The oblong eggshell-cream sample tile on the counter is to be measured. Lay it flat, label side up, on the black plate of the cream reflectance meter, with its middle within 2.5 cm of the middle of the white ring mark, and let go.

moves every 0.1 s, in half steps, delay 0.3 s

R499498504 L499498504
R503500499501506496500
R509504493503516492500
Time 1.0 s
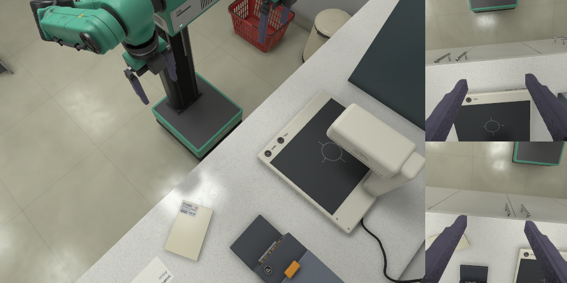C566 R459643342501600500571499571080e403615375 L531647389500600500571500571080e535602462

R519512481504532482500
R532518469508548471497 L501500503
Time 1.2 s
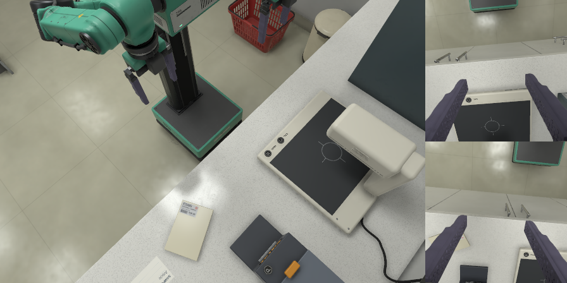C566 R459643342501600500571499570080e403615375 L531647389500600500571500571080e535602462

R541524455513562462500
R547526444520572456495
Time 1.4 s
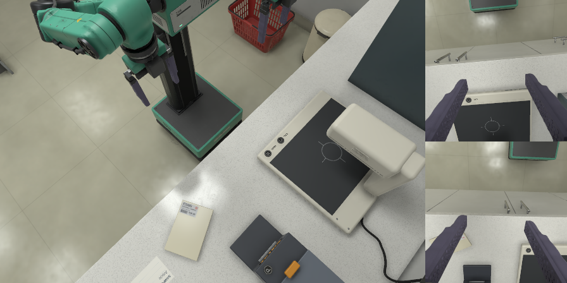C566 R460644340505600501577495564080e403615375 L531647389500600500571500571080e535602462

R549528443526578456500
R549528443530578455500
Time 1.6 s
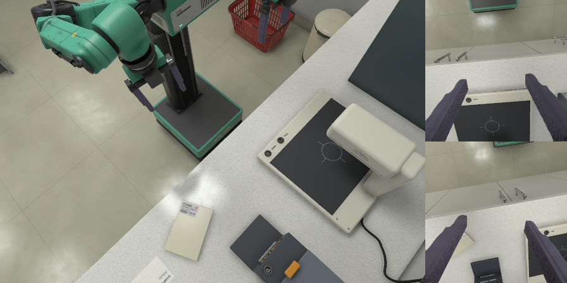C566 R464646336518598503587483547079e402618373 L531647389500600500571500571080e535602462

R548526442534578457500
R544526441540578459496
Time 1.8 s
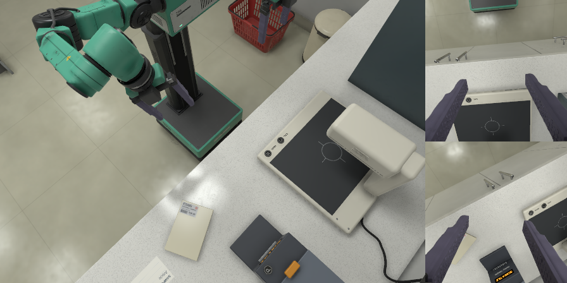C566 R470649329535594504592465518075e400622372 L531647389500600500571500571080e535602462

R542526440543576462500
R540526440544576465500
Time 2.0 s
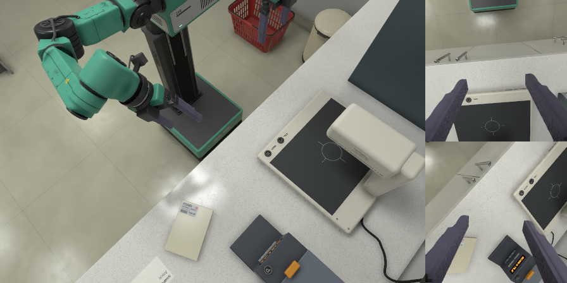C566 R475653323551586503585450486075e399627370 L531647389500600500571500571080e535602462

R538528439546576465500
R536528438547576468496
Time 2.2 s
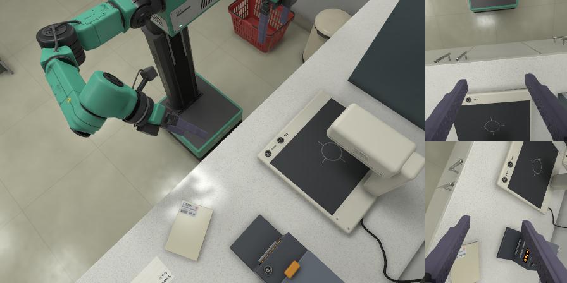C566 R480656316563577499569443454071e398631370 L531647389500600500571500571080e535602462

R532530439549576468500
R527532440549576468500
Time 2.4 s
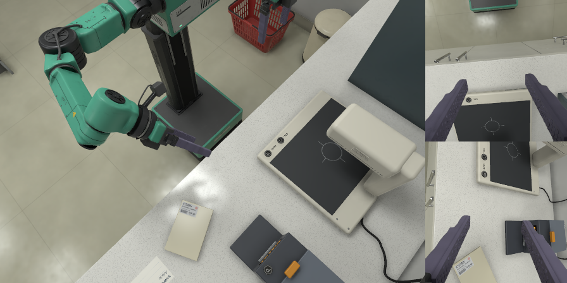C566 R484659309572569493544447428071e398634369 L531647389500600500571500571080e535602462

R523532440550574466500
R520532441550574465500
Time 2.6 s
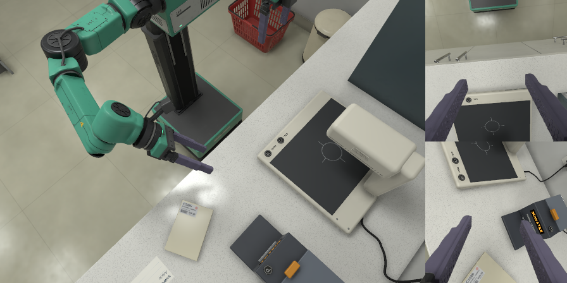C566 R488662301576563484515459410067e398635368 L531647389500600500571500571080e535602462

R515532444549574464500
R510532446547574461500
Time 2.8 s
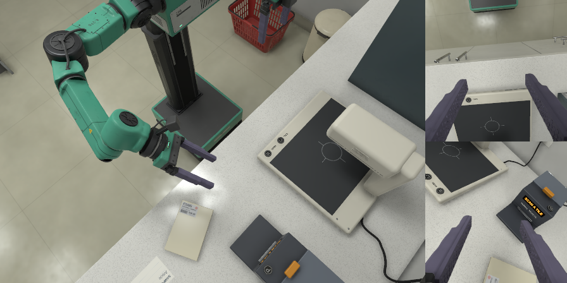C566 R490666294577558474485477404067e399636368 L531647389500600500571500571080e535602462

R504532451546574459500
R499534455542574458500
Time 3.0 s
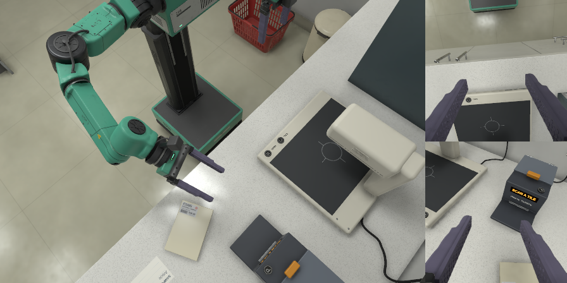C566 R492670287576554464457500410067e401636367 L531647389500600500571500571080e535602462

R491532459541574455500
R486532461538574452500
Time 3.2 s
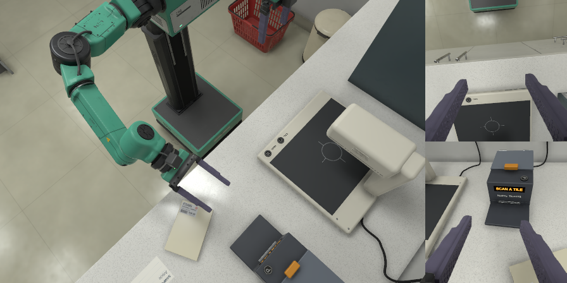C566 R493674281572550452436523427067e403635366 L531647389500600500571500571080e535602462

R478534465534574450500
R470534471531574447500
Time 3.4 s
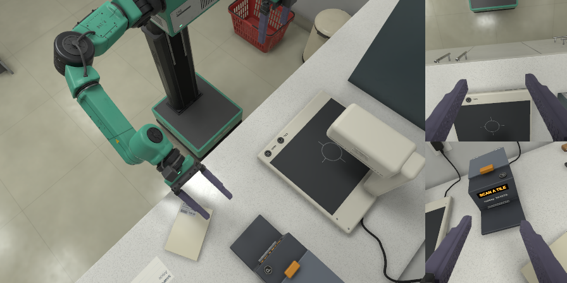C566 R493678276565548441424545453067e405634365 L531647389500600500571500571080e535602462

R462534476525574445500
R453534482521574446500
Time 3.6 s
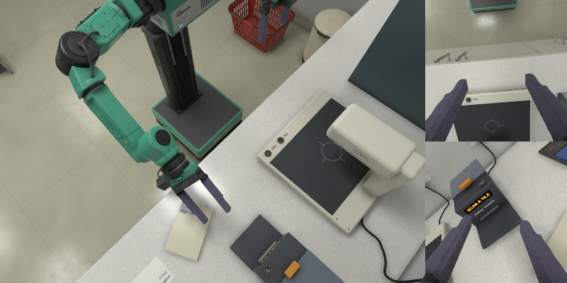C566 R491682271556546431426564482067e408633364 L531647389500600500571500571080e535602462

R448532486515572450500e525510490
R448528492511564457500e533496490
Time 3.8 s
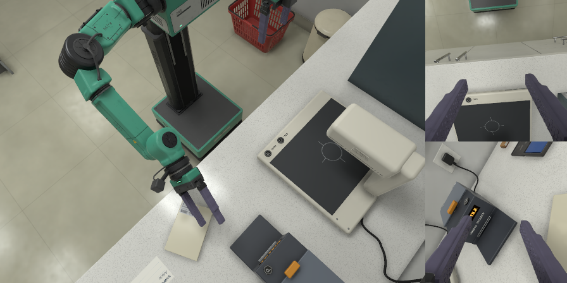C566 R487686267545544422439579509067e410633363 L531647389500600500571500571080e535602462

R456520498505550466500e530490493
R470512502502532477500e523492495
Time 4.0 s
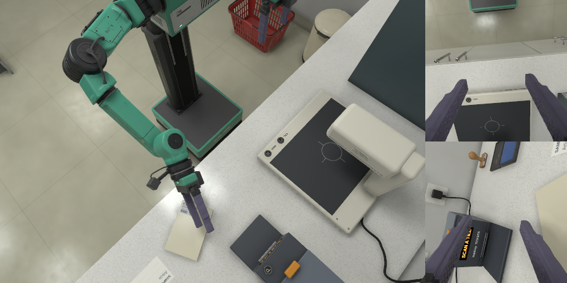C566 R481690265530542415462588530067e411636362 L531647389500600500571500571080e535602462

R483504505500518489500
R492500504
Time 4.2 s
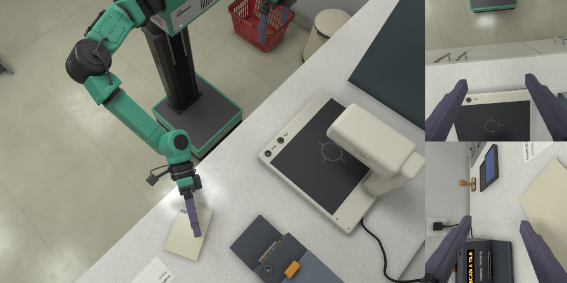C566 R476693264517542411484591539067e414636361 L531647389500600500571500571080e535602462

hold
hold
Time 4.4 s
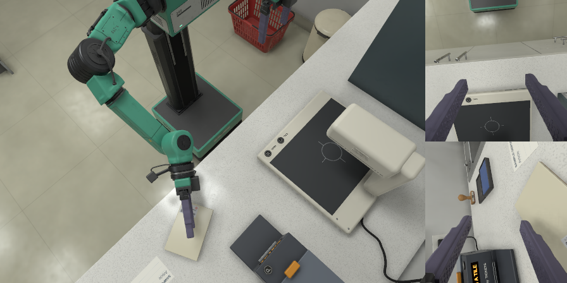C566 R473695264511541409494591540067e416635360 L531647389500600500571500571080e535602462

R501496503
hold
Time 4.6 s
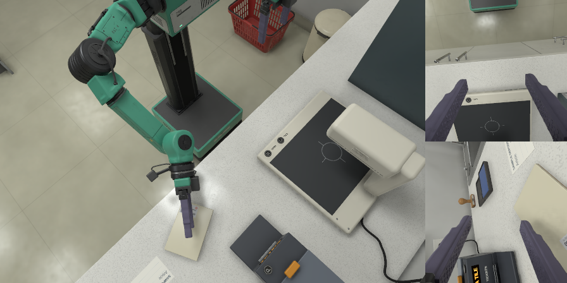C566 R472695264510541409496591540067e417635360 L531647389500600500571500571080e535602462

R501496504
R500494506
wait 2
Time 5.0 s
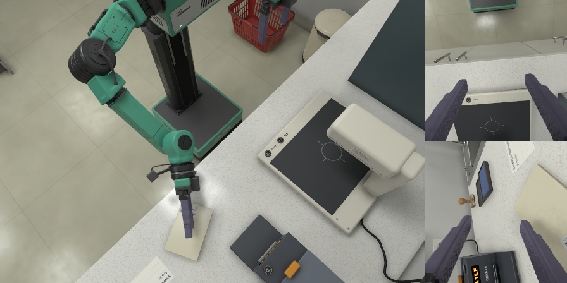C566 R473695264510541409495591540067e417635360 L531647389500600500571500571080e535602462

R501496503
hold
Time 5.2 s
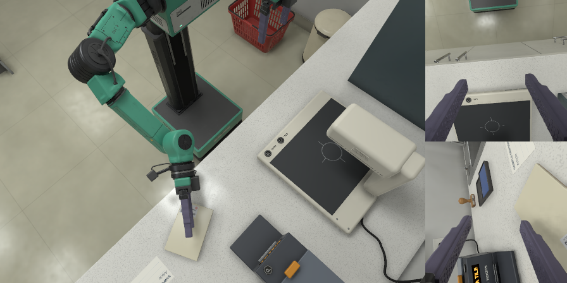C566 R473694264510541409495591540067e417635360 L531647389500600500571500571080e535602462

R499498504
R493504502
R488510498
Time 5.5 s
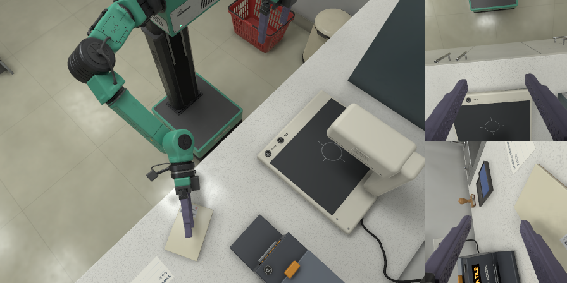C566 R473694264510541409495591540067e417635360 L531647389500600500571500571080e535602462

R485520495
R487526494e515508494
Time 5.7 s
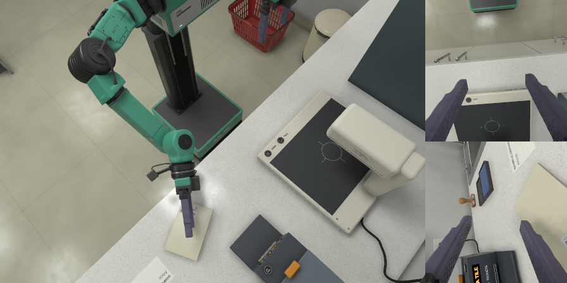C566 R473694264510541409495591540067e417635360 L531647389500600500571500571080e535602462

R489528496e517504495
R494526500e517506495
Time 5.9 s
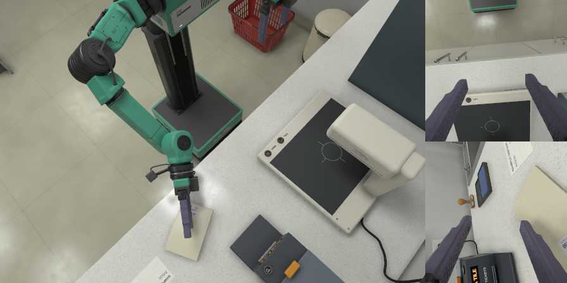C566 R471696264509541409495591540067e416635360 L531647389500600500571500571080e535602462

R497518503e518502496
R499510504501500498500e515494499
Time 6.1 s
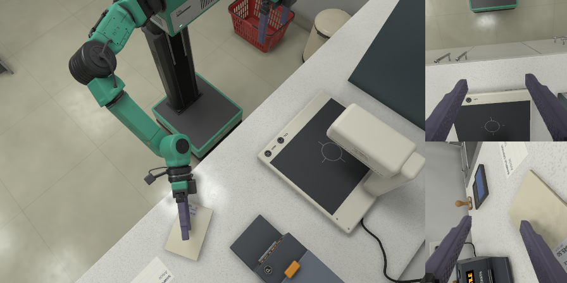C566 R470699263509541409495591540067e417636360 L531647389500600500571500571080e535602462

R493506508
R488506515
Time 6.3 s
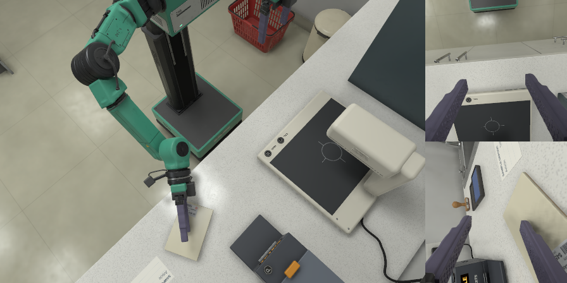C566 R469702262510541409495591540067e419637359 L531647389500600500571500571080e535602462

R478506526502500501500
R470506538
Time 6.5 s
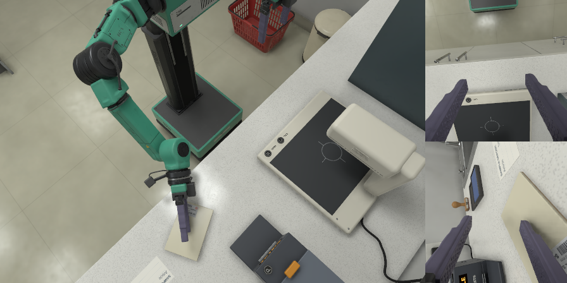C566 R469703262510540409496592540066e420636359 L531647389500600500571500571080e535602462

R462506548
R461506556
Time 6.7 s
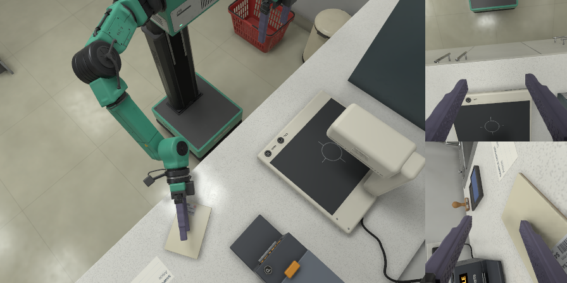C566 R468703263510540409496592540066e419636359 L531647389500600500571500571080e535602462

R466506562
R471506566
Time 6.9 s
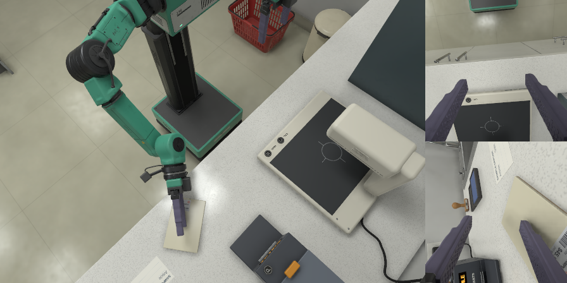C566 R465703267510540409496592540066e414636361 L531647389500600500571500571080e535602462

R483506568e448524528
R494506566e473502518
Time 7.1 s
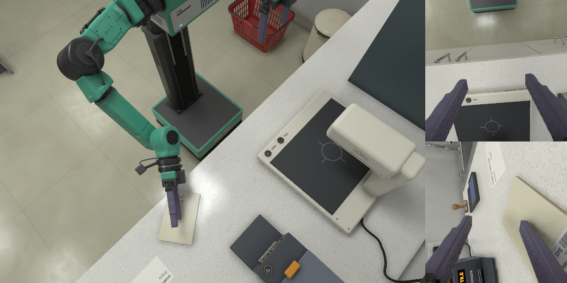C566 R461703273510540409496592540066e406637363 L531647389500600500571500571080e535602462

R501506553
R502506537
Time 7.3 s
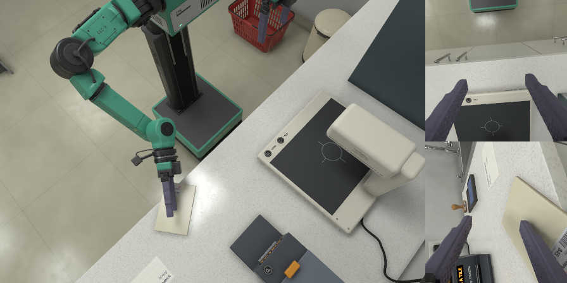C566 R458703280510540409496592539066e399640367 L531647389500600500571500571080e535602462

R503500522502496501500
R501492515500490500500
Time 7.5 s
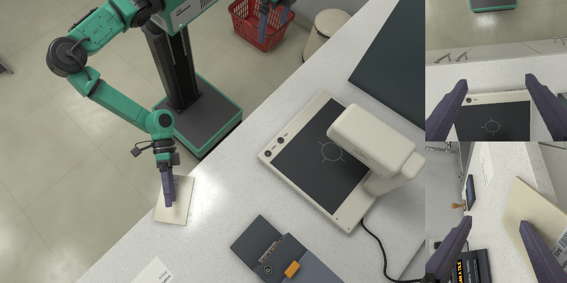C566 R457703286510539409496592539066e395641369 L531647389500600500571500571080e535602462

R493480519496480499500
R483472530494472498500
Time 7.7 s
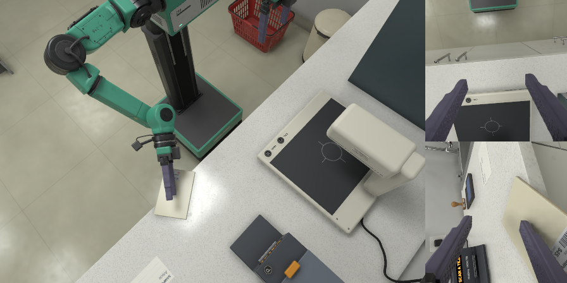C566 R458703290510539409496592539066e395639369 L531647389500600500571500571080e535602462

R470476543494468500500
R465484551494466500500
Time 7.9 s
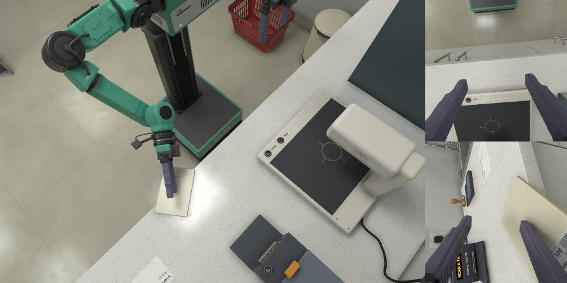C566 R458703291513539409495592539067e396636370 L531647389500600500571500571080e535602462

R463498551492466499500
R465510547492466499500
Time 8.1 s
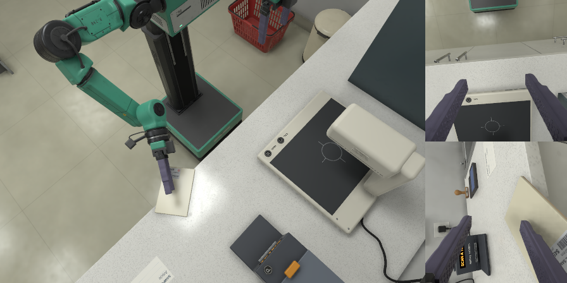C566 R456700294523537410491593536067e395627373 L531647389500600500571500571080e535602462

R472520539492464497500
R476526532494464498500
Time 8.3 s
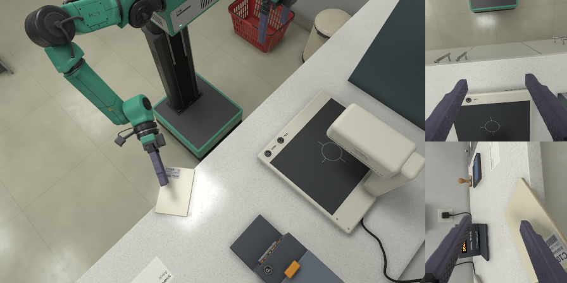C566 R453698299535534413487594532067e393621378 L531647389500600500571500571080e535602462

R485530524494464500500
R493532519492464499500
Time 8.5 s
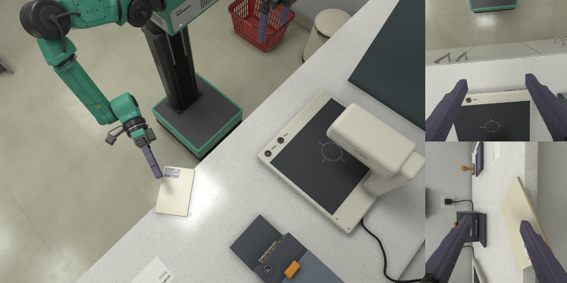C566 R448699305546531417484595527067e391620381 L531647389500600500571500571080e535602462

R504530512492466499500
R509524503494468500500
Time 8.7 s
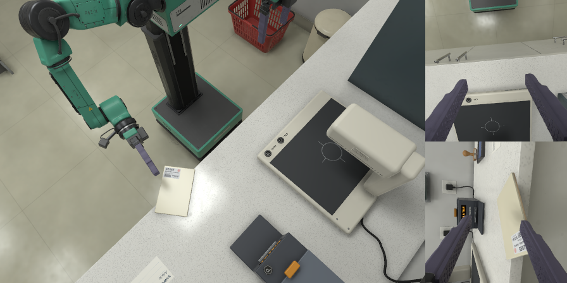C566 R446702308557529423481596522067e391621381 L531647389500600500571500571080e535602462

R511514500496476501500
R509504499496486499500
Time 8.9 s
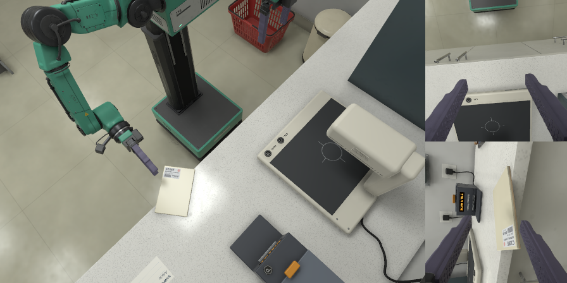C566 R445706310567526431479596516067e390625379 L531647389500600500571500571080e535602462

R506500502498494499500
hold
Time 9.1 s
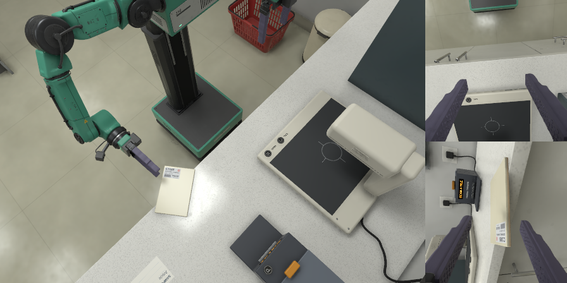C566 R446709310575524439478597511067e390629376 L531647389500600500571500571080e535602462

hold
hold
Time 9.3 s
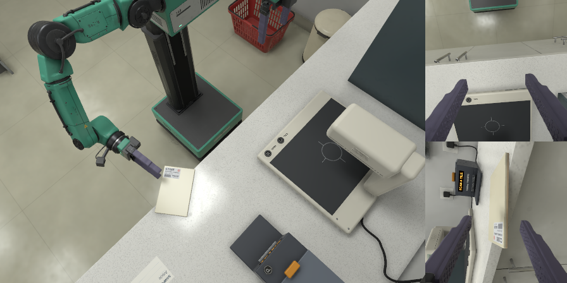C566 R447710309579523443478597508067e390632375 L531647389500600500571500571080e535602462

hold
hold
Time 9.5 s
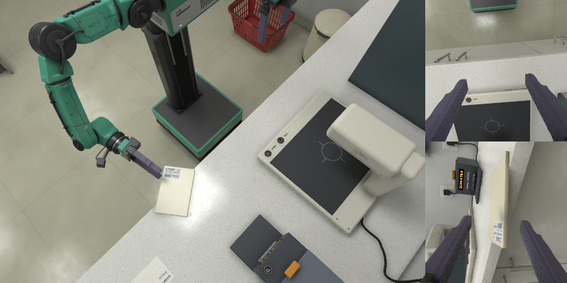C566 R447710309579523444477597508067e391632375 L531647389500600500571500571080e535602462

hold
R499498502
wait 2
R502496494496498501500
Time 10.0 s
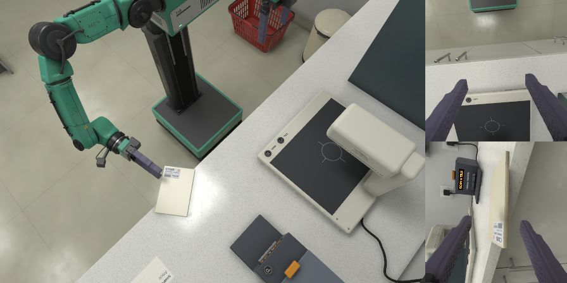C566 R447710309579523444477597508067e391632375 L531647389500600500571500571080e535602462

R505496485493498502500
R514496477493500502500
R526496475495500502500
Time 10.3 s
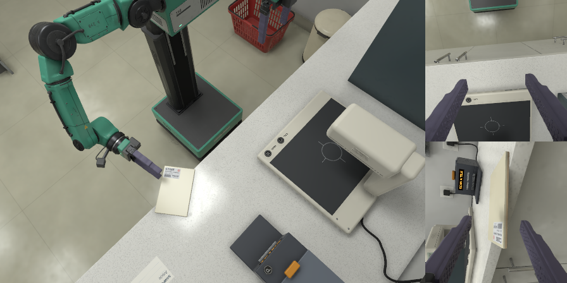C566 R447710309579523444477597508067e391632375 L531647389500600500571500571080e535602462

R529496476
R528498480
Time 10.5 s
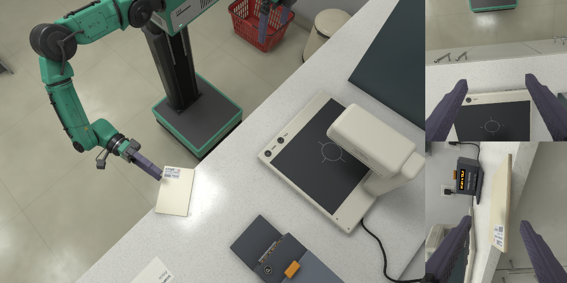C566 R447710307580522444477597505067e390633375 L531647389500600500571500571080e535602462

R521498488
R513496494
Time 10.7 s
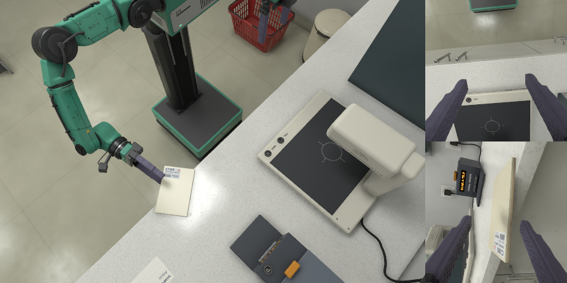C566 R450710304580522444476597503067e390635374 L531647389500600500571500571080e535602462

R507496498
hold
